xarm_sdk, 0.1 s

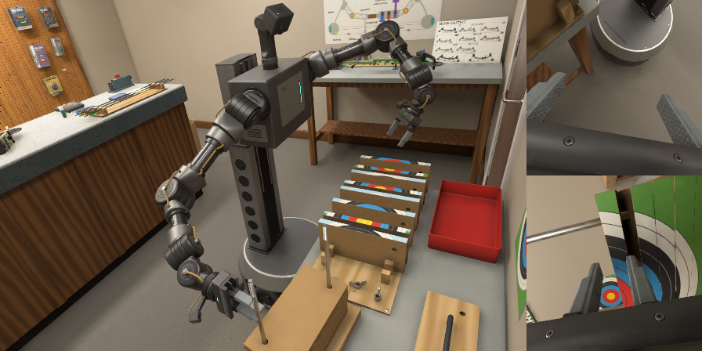R 420 -794 139, 99 -9 -7, -7 1 -100, 30. L 501 216 124, -44 -30 -85, -57 82 0, 110. Base. Camera 761 -1162 785, -51 70 -50, 85 51 -14
right.set_servo_cartesian([420.2, -794.4, 139.4, -94.3, -0.1, -95.3])
right.set_gripper_position(230)
left.set_servo_cartesian([500.9, 215.9, 124.4, 180.0, -32.3, -145.5])
left.set_gripper_position(850)
base.move(0.0, 0.0, 0.0)

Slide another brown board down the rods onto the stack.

right.set_servo_cartesian([410.4, -757.3, 167.8, -94.4, -0.3, -94.8])
right.set_gripper_position(229)
left.set_servo_cartesian([500.5, 216.4, 124.7, 180.0, -32.2, -145.5])
base.move(-0.1, 0.1, 0.0)
